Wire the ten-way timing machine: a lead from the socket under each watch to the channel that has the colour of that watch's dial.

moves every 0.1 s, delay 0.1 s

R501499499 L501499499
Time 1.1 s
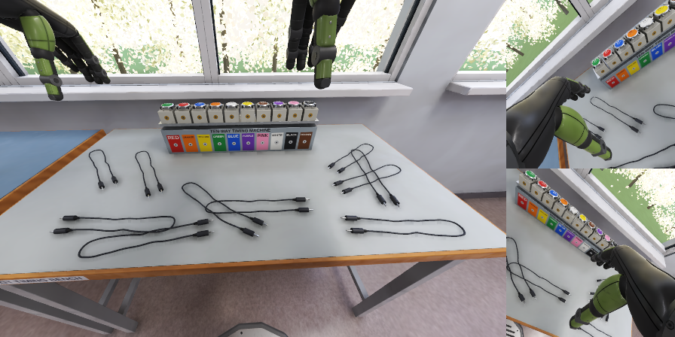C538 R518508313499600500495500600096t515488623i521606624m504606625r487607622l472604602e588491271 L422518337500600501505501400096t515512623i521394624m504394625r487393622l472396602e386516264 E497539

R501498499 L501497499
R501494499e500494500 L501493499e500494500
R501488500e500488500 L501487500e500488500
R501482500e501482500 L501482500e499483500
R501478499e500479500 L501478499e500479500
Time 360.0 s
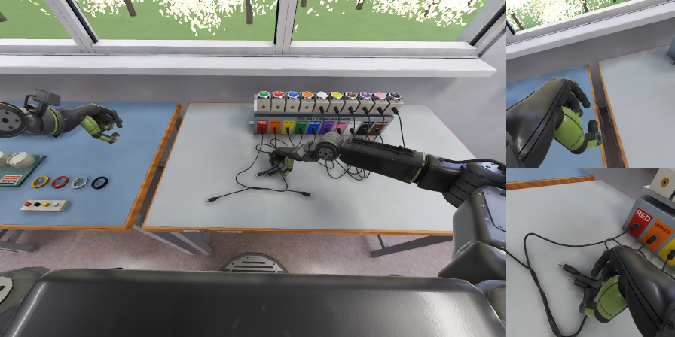C555 R523634341465591477448502586013t517527606i517566608m506544574r490540566l478540559e613573287 L401591347541590514516509402013t517473607i517433608m506456574r490460566l479461559e368547241 E501556

R492506491
R495506494
R499507496
R503505499
R504504501
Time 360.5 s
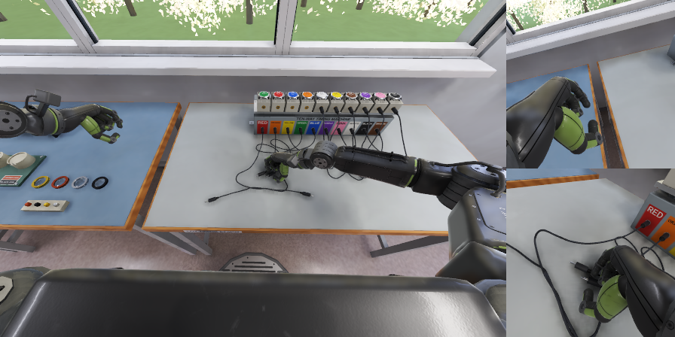C555 R519638337464591477448502586013t517527606i517566608m506544574r490540566l478540559e612575288 L401591347541590514516509402013t517473607i517433608m506456574r490460566l479461559e368548242 E501556

R505502502
R506502502
R506501502
R505501501
R502501500
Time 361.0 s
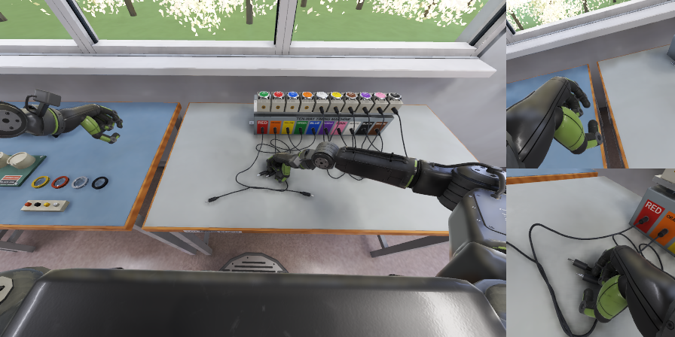C555 R521640338464591477448501586013t517527606i517566608m506544574r490540566l478540559e612575287 L401591347541590514516509402013t517473607i517433608m506456574r490460566l479461559e368548242 E501556

R500501499
R498500498
R498500497
hold
hold
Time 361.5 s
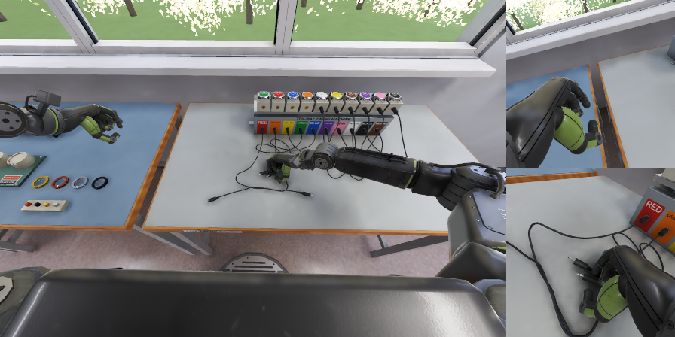C555 R521640338464591477448501586013t517527606i517566608m506544574r490540566l478540559e612575287 L401591347541590514516509402013t517473607i517433608m506456574r490460566l479461559e368548242 E501556

hold
R501499499
Ri500501500
hold
hold
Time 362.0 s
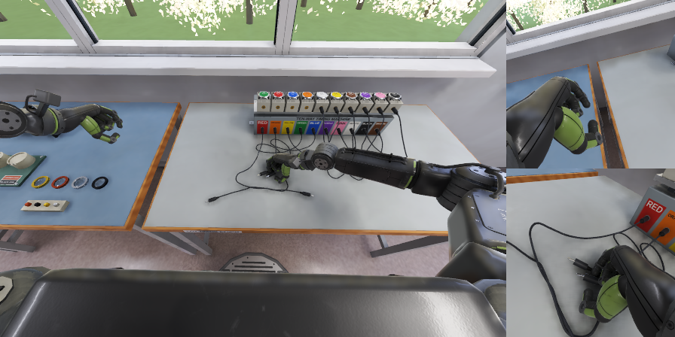C555 R521640338464591477448501586013t517527606i517566608m506544574r490540566l478540559e612576287 L401591347541590514516509402013t517473607i517433608m506456574r490460566l479461559e368548242 E501556

hold
R501500499i499500501
R500502499
R500504499499500500500
R501504499
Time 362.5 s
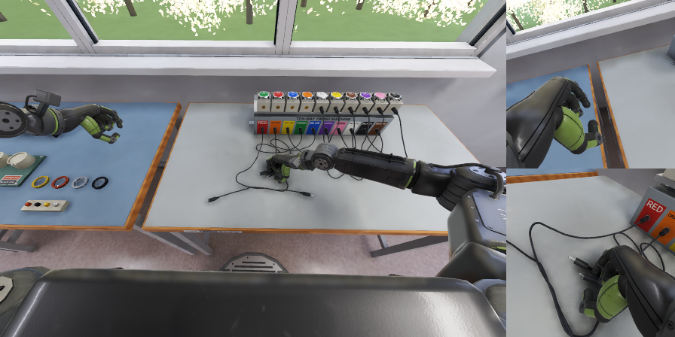C555 R521641338464591477448501586013t517527606i517567608m506544574r490540566l478540559e612576287 L401591347541590514516509402013t517473607i517433608m506456574r490460566l479461559e368548242 E501556

R501499499500500500500
hold
R501499499
hold
hold
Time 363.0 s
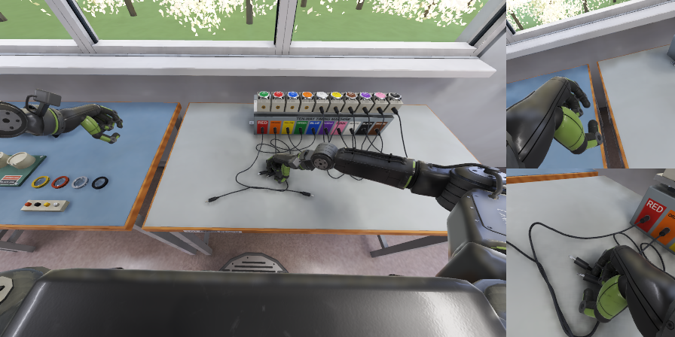C555 R521640338464590477448501586013t517527606i517566608m506544574r490540566l478540559e612576287 L401591347541590514516509402013t517473607i517433608m506456574r490460566l479461559e368548242 E501556

hold
R501501499t501505500i501495500
R501503499
Ri501495500
R501503498499500499500t500502500i500495500
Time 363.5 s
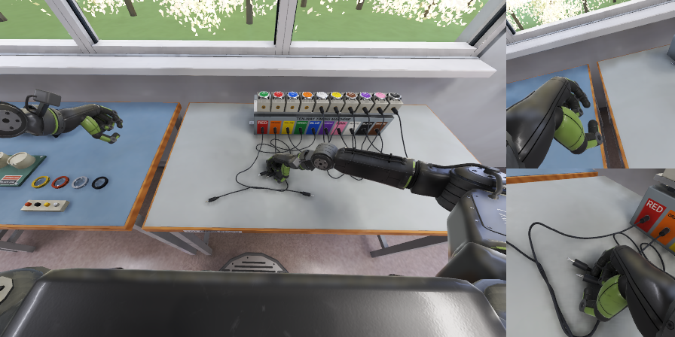C555 R521641338464590477448501586008t518531606i518564608m506544574r490540566l478540559e611576288 L401591347541590514516509402013t517473607i517433608m506456574r490460566l479461559e368548242 E501556

Ri500495500
Rt499497500i500495500
Rt500496500i501495500
R502502497
Ri500496500
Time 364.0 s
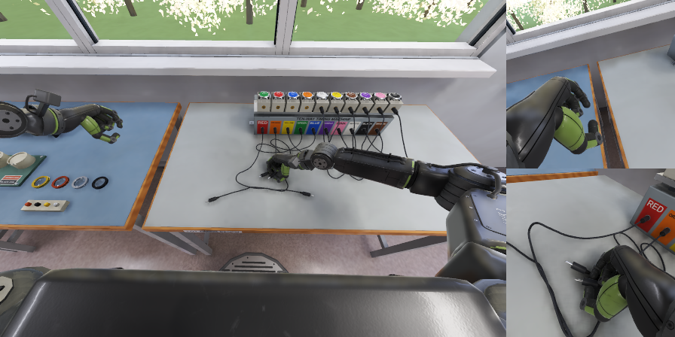C555 R521641339464591477448502586005t517531606i519558607m506543574r490540566l478540559e611576288 L401591347541590514516509402013t517473607i517433608m506456574r490460566l479461559e368548242 E501556

Ri500496500
Ri499500500
Rt500507498i501495498m500500499r500500499l501500499
Rt501514495i502490494m500500497r500500497l501500497
Rt502518492i503486491
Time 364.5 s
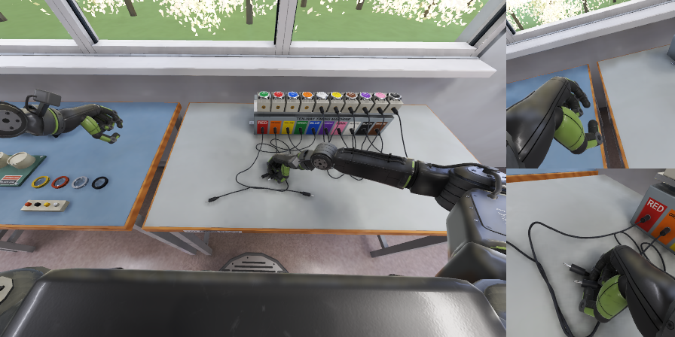C555 R521641338465591477448502586005t518530606i519555607m506543574r490540566l478540559e611576288 L401591347541590514516509402013t517473607i517433608m506456574r490460566l479461559e368548242 E501556

Rt502517492i503485491m500500497r500500497
Rt501516491m500500497r500500497l500500498
Rt501516491i503484491m500500497l501500498
Rt501516491m500500497r500500497l501501498
Rm500500497r500500497l500501498
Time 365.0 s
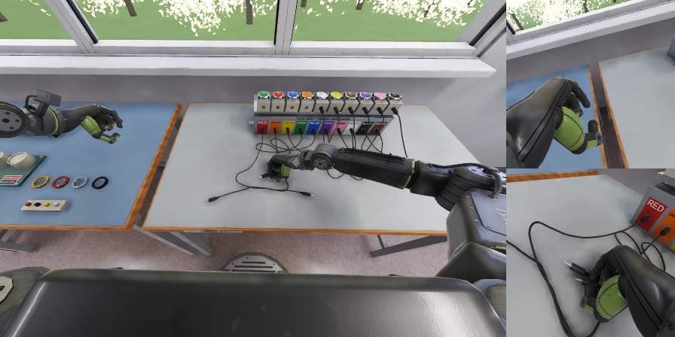C555 R521641338465591477448502586001t518534606i519555607m506544569r490540561l479540555e611576288 L401591347541590514516509402013t517473607i517433608m506456574r490460566l479461559e368548242 E501556

hold
Rt501517490i503483490m500500497r500501497l500500498
hold
Rm500500497l500501498
hold
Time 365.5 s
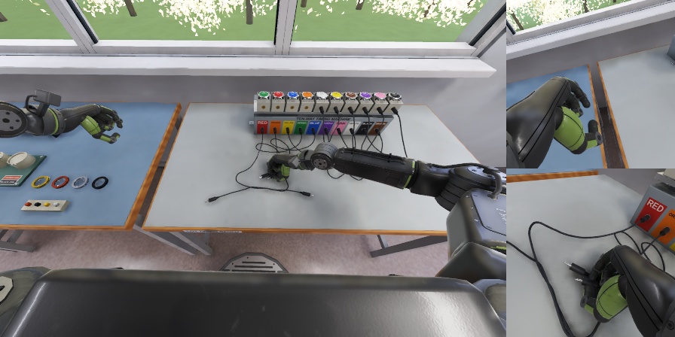C555 R521641338465591477448502586001t518534607i519555608m506544565r490541557l479540552e611576288 L401591347541590514516509402013t517473607i517433608m506456574r490460566l479461559e368548242 E501556

Rm500501498r499501499
hold
hold
Rr500502499
R501501498
R501495498
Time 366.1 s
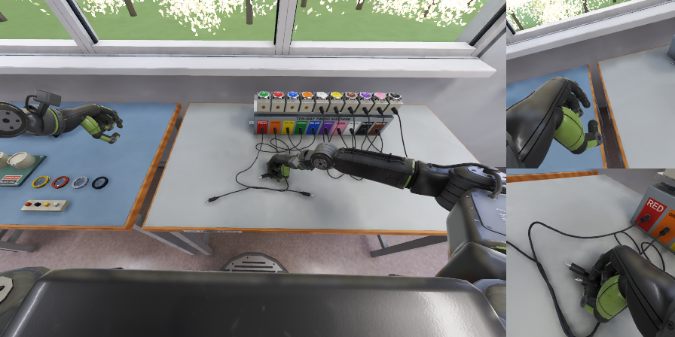C555 R521641338465591477448502586001t518534607i519555608m506545563r490543556l478542551e611576288 L401591347541590514516509402013t517473607i517433608m506456574r490460566l479461559e368548242 E501556

R501487499
R501478499500502500500t501516491i503484490
R501472499499505500500t501511494i502488494
R501471499498510498500t500508495i501490495
R501473500497514497500
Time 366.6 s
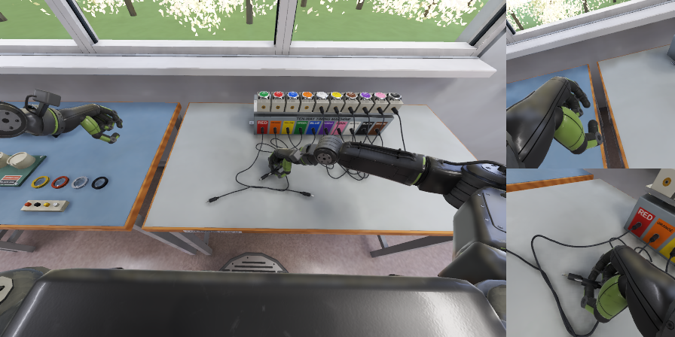C555 R521631338464591477453504588001t518533607i519555608m506545563r490543555l478542551e613573287 L401591347541590514516509402013t517473607i517433608m506456574r490460566l479461559e368548241 E501556

R501478501497516498500t501509495i502489494
R502482502496518498500t501511494i503488493
R503484502496519498500t501510494
R503485503496519498500t501509495i500490494e495495507
R503486503495519498500i502489494
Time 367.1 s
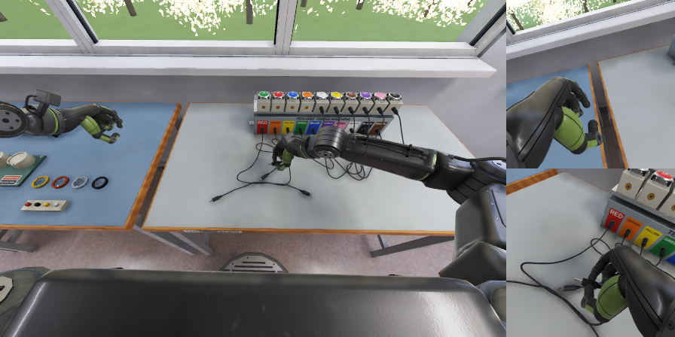C555 R522621339462591483484511598001t518533607i519555609m506545562r490543555l478542551e613570288 L401591347541590514516509402013t517473607i517433608m506456574r490460566l479461559e368548242 E501556

R503486504495519498500i502490494
R504487505495519499500
R504488506495519499500
R505488507495518499500
R505488507496518500500
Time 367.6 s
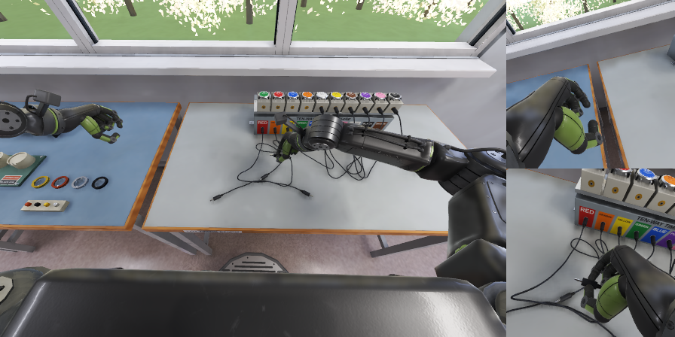C555 R523614343459590489519520596002t518533607i519555609m506545562r490543555l478542551e610568292 L401591347541590514516509402013t517473607i517433608m506456574r490460566l479461559e368548242 E501556

R505490508496519500500
R505490509495519500500e491494510
R506490510495519501500e490493510
R507491510496519501500
R508492511496519501500
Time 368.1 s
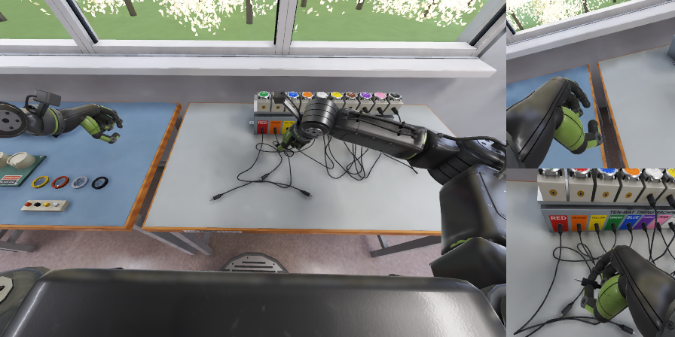C555 R526609348455589496550529582002t518533607i519555609m506545562r490543555l478542551e605566297 L401591347541590514516509402013t517473607i517433608m506456574r490460566l479461559e368547241 E501556

R507492512496518501500
R507493513496519502500
R508493513496519502500
R509494514496519502500
R508494515496519503500
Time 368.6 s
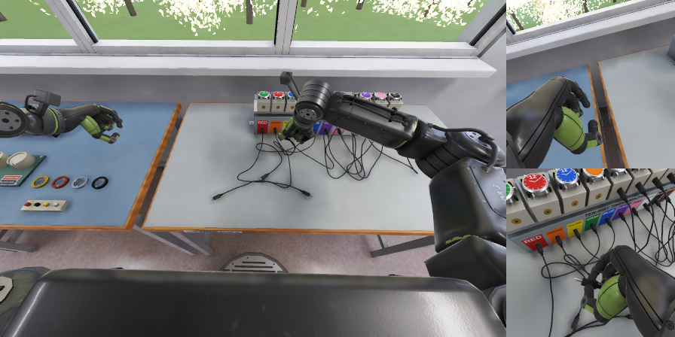C555 R529606356452588506574536557002t518533607i519555609m506545562r490543555l478542551e600565301 L401591347541590514516509402013t517473607i517433608m506456574r490460566l479461559e368547241 E501556

R509495516497519503500e490496507
R509495516497519503500e491496506
R510496517498519504500e492498505
R510497518498518504500
R510498518498518503500
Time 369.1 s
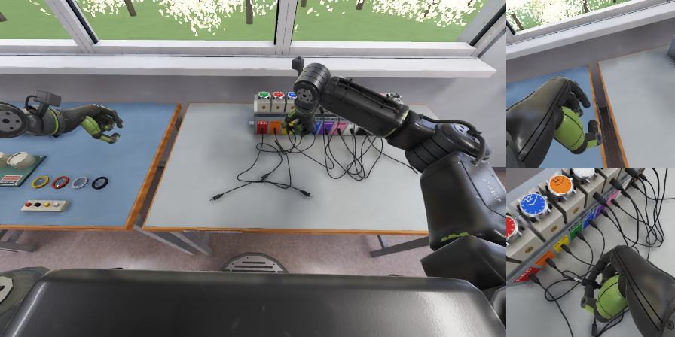C555 R534604366451585518586544526002t518533607i519555609m506545562r490543555l478542551e595564304 L401592347541590514516509402013t517473607i517433608m506456574r490460566l479461559e368547241 E501556

R509499519498518504500
R508500520499516504500
R507502519499512503500
R505502515500507501500i502490495
R503501510500504501500
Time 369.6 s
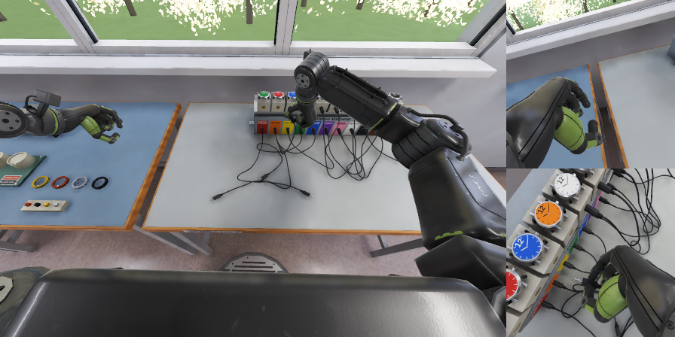C555 R538604377452583528587550500002t518533607i519555609m506545562r490543555l478542551e590564307 L401591347541590514516509402013t517473607i517433608m506456574r490460566l479461559e368547241 E501556

R502500505
hold
hold
hold
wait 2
R502499501500502500500
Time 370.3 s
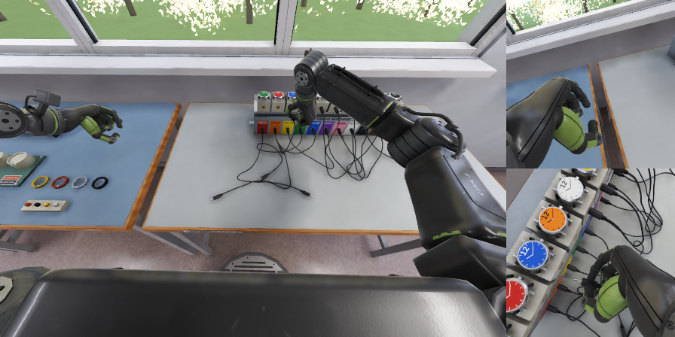C555 R538605379452583530586550498002t518533607i520555609m506545562r490543555l478542551e588564308 L401591347541590514516509402013t517473607i517433608m506456574r490460566l479461559e368547241 E501556

R503498504499505499500
R504498507498507499500
R504498509498509500500
R504498509499508500500
R504498508499505500500
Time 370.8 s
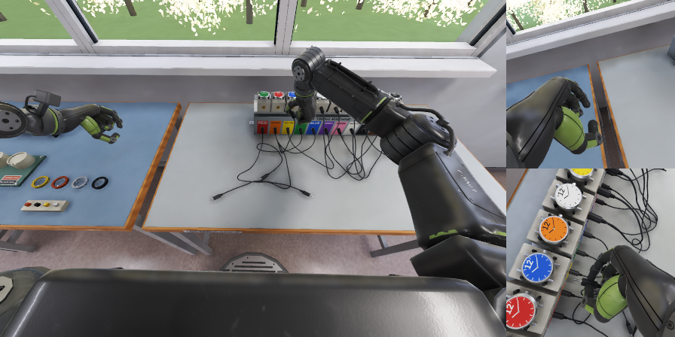C555 R539605382456584532586550489002t518533607i520555609m506545562r490543555l478542551e584563310 L401591347541590514516509402013t517473607i517433608m506456574r490460566l479461559e368547241 E501556

R502498506
R502498505500501500500
R501499504
R501499504
R501499503
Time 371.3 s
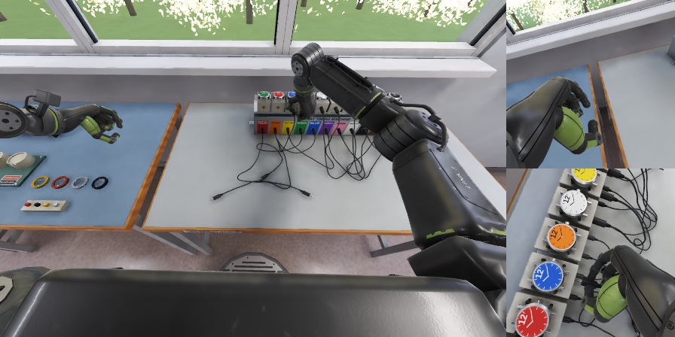C555 R540604386458584533586549484002t518533607i520555609m506545562r490543555l478542551e580562311 L401591347541590514516509402013t517473607i517433608m506456574r490460566l479461559e368547241 E501556

R501499503
Rt502510495i501489494
Rt503511494i501488493
Rt503513492i502486491
Rt503515491i502485490
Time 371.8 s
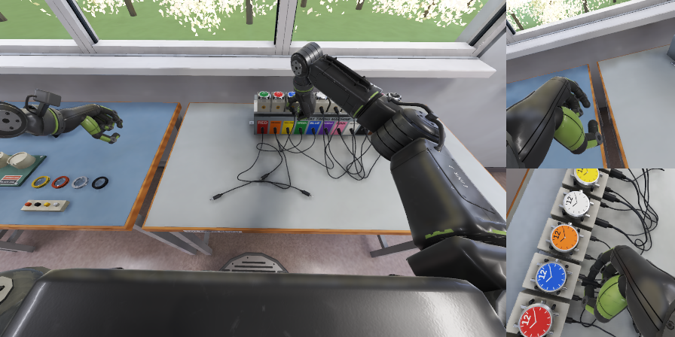C555 R540604387458584533586549484001t517533607i520555609m506545562r490543555l478542551e578561312 L401591347541590514516509402013t517473607i517433608m506456574r490460566l479461559e368548242 E501556

Rt503516490i503484489
R502499500t504518489i504483488
Rt504521487i505480486
R502499503500501500500t505526482i506476481
R501499506499502500500t505527481i506475480
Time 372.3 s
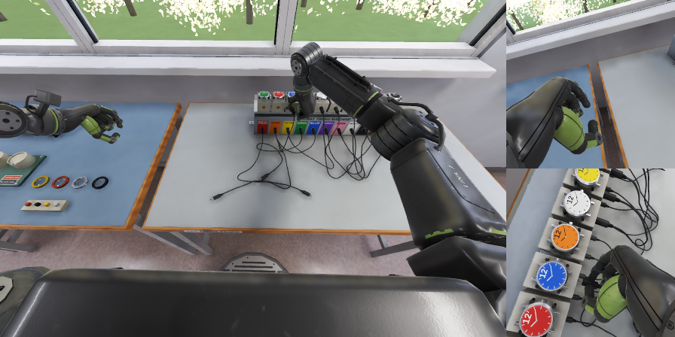C555 R540604388458584533586549484001t517534607i519554608m506545562r490543555l478542551e579561312 L401591347541590514516509402013t517473607i517433608m506456574r490460566l479461559e368548242 E501556

R501499507499502500500
R501499505499502500500
R502499506500502500500
R502500507500502500500
hold
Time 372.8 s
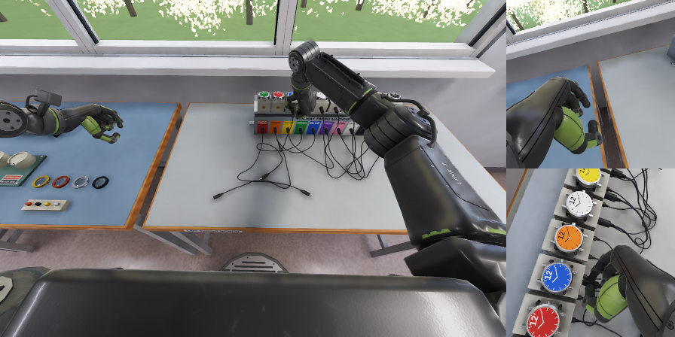C555 R540604390459585533585548480000t517534607i519555608m506545562r490543555l478542551e575561314 L401591348541590514516509402013t517473607i517433608m506456574r490460566l479461559e368548243 E501556

R502500506
hold
R501500505
hold
R501500505
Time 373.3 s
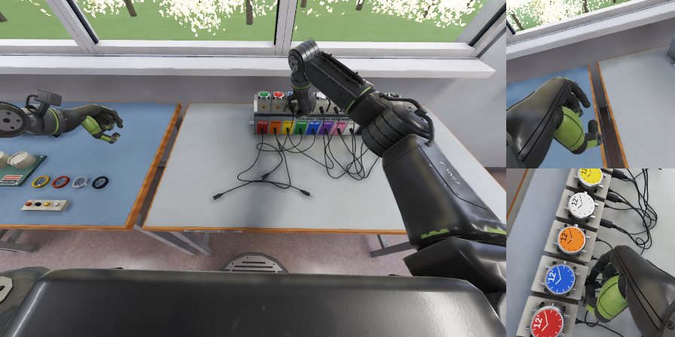C555 R540604391460585533585548480000t516535607i519555609m506545562r490543555l478542551e573560314 L401591348541590514516509402013t517473607i517433608m506456574r490460566l479461559e368548242 E501556

hold
hold
hold
R501500499t504514492i503485491
R501499497t501500500i500499500
R501499498499500501500t500498500i500502500
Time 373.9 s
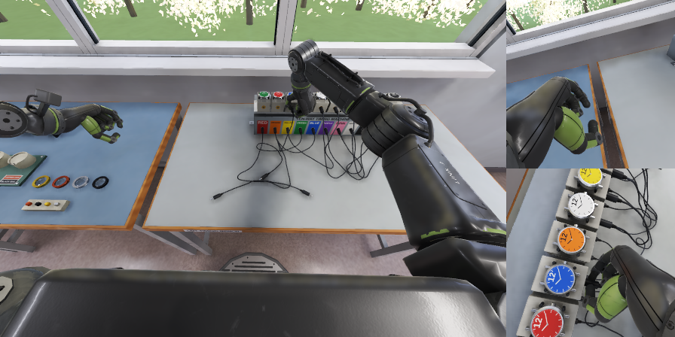C555 R540604391460585534585548480000t517534607i519555609m506545562r490543555l478542551e574560314 L401591348541590514516509402013t517473607i517433608m506456574r490460566l479461559e368548242 E501556

R501499498t499495501i499504500
R502495494t500490499i499511499m500499503r500499502l500499501
R504491490500498500500t501498499i500504499m500499505
R506485485501495500500t500490499i499513499m500500506r500498506l501498505
R506481482501492500500t498484507i497519506m500500506r500499504l500500504
